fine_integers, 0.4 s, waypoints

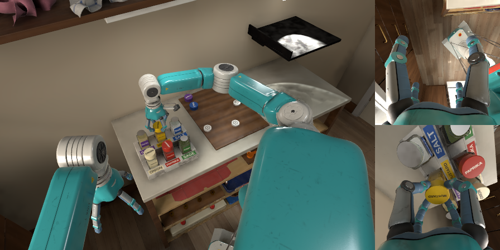R 544 -273 912, 0 -1 -100, 44 90 -1, 40, tips 0 -26 123, 26 0 123, 0 27 122, -28 0 122. L 444 126 1088, 0 0 -100, 0 -100 0, 126, tips 0 73 123, 73 0 123, 0 -73 123, -73 0 123. Base. Camera 153 285 1659, 28 -60 -75, -93 -36 -5
54379,-27328,91203,-7083,-30599,112,3969,0,-2588,12256,2560,0,12260,0,2721,12232,-2755,0,12183,44436,12620,108804,31410,4,-40,12610,0,7273,12312,7279,0,12309,0,-7277,12310,-7281,0,12308,0,0,0

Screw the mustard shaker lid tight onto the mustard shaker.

54369,-27253,91043,-8673,-30193,91,4609,0,-3008,12277,2962,0,12275,0,3110,12253,-3171,0,12208,44455,12633,108825,31415,-1,-27,12610,0,7272,12312,7279,0,12309,0,-7277,12309,-7280,0,12308,9,0,-4
